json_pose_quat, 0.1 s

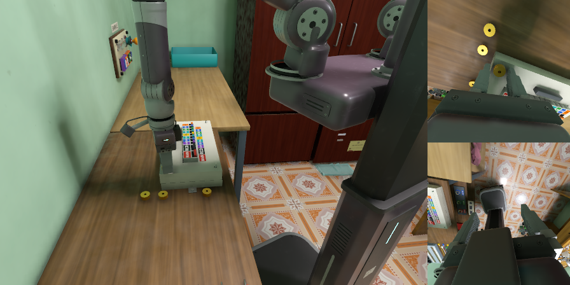R 388 -144 370, 0 0 -100, 0 -100 0, 94. L 196 478 81, 0 -1 -100, 99 -17 0, 37. Base. Camera -372 630 502, 75 -40 -52, -46 -89 2
{"right": {"position": [0.388, -0.144, 0.370], "rotation": [0.000, 1.000, 0.000, -0.001], "gripper": 0.094}, "left": {"position": [0.196, 0.478, 0.081], "rotation": [0.005, 0.763, 0.646, -0.003], "gripper": 0.037}, "base": [0.000, 0.000, 0.000]}

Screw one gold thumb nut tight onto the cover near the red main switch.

{"right": {"position": [0.387, -0.143, 0.371], "rotation": [0.000, 1.000, 0.000, 0.000]}, "left": {"position": [0.194, 0.479, 0.081], "rotation": [0.004, 0.763, 0.647, -0.002], "gripper": 0.044}}
